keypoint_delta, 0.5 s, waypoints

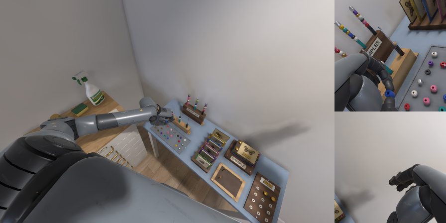R 543 197 108, 0 100 0, 37 0 93, 96, tips 17 -13 122, 29 106 123, 6 107 125, -18 107 121. L -2 667 421, 0 100 1, -94 0 -33, 1, tips 17 -33 107, 25 -56 109, 6 -44 67, -13 -41 59. Base. Head 22 53. Camera 1572, 0 80 60, 100 0 0

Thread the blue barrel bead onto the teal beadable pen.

R501500500 L579425537503501503496501495t501496499i500503498m500500499r500499499 B500500500
